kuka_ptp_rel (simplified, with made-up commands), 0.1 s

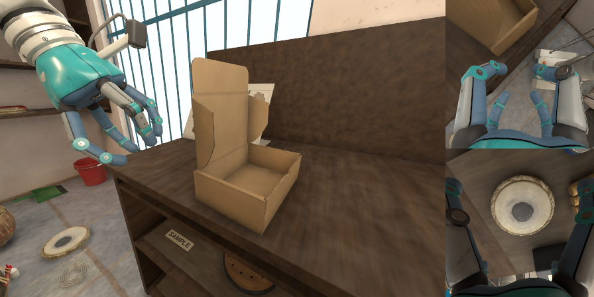R joints 19 115 -47 94 -63 61 -1, 301 -648 103, 0 1 -100, -98 20 1, 126, tips 0 -90 112, 90 0 112, 0 90 112, -90 0 112. L joints 68 57 -54 121 -88 69 -53, 402 98 171, 6 -50 -86, -63 -69 36, 53, tips 0 33 123, 33 0 123, 0 -33 123, -33 0 123. Torso joints 374. Base. Head -5 21. Camera 170 -8 245, 93 -7 -35, -8 -100 0

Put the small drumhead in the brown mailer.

R: PTP_REL {A1 -0.13, A2 -0.32, A3 -0.11, A4 -0.10, A5 -0.25, A6 -0.27, A7 0.05}
L: GRIP(53.1)
